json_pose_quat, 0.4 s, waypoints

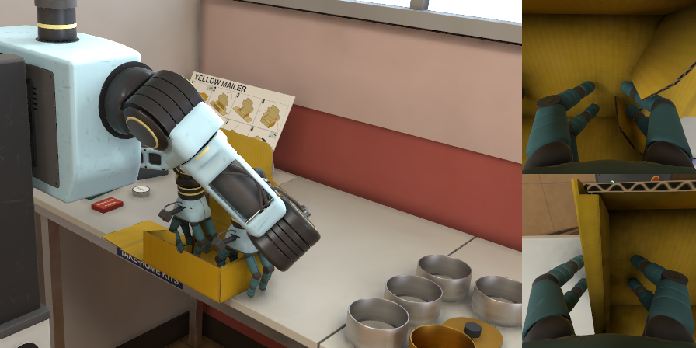R 390 -133 798, 0 -2 -100, 1 100 -2, 57, tips 19 -37 131, 19 36 131, -19 36 131, -19 -37 131. L 410 41 808, 8 0 -100, 2 100 0, 33, tips 19 23 131, 19 -27 131, -19 -22 131, -19 34 131. Base. Camera -592 -978 1520, 72 60 -35, 65 -76 6
{"right": {"position": [0.390, -0.133, 0.798], "rotation": [0.002, 0.007, 1.000, -0.011], "gripper": 0.057, "thumb": [0.019, -0.037, 0.131], "index": [0.019, 0.036, 0.131], "middle": [-0.019, 0.036, 0.131], "ring": [-0.019, -0.037, 0.131]}, "left": {"position": [0.410, 0.041, 0.808], "rotation": [0.041, 0.008, 0.999, -0.001], "gripper": 0.033, "thumb": [0.019, 0.023, 0.131], "index": [0.019, -0.027, 0.131], "middle": [-0.019, -0.022, 0.131], "ring": [-0.019, 0.034, 0.131]}, "base": [0.000, 0.000, 0.000]}

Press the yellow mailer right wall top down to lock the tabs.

{"right": {"position": [0.390, -0.135, 0.788], "rotation": [0.000, 0.008, 1.000, -0.027], "gripper": 0.061, "index": [0.019, 0.040, 0.132], "middle": [-0.019, 0.041, 0.132]}, "left": {"position": [0.432, 0.022, 0.807], "rotation": [0.071, 0.007, 0.997, -0.001], "gripper": 0.021, "thumb": [0.019, 0.017, 0.129], "index": [0.019, -0.017, 0.129], "middle": [-0.019, -0.012, 0.128], "ring": [-0.019, 0.023, 0.129]}}
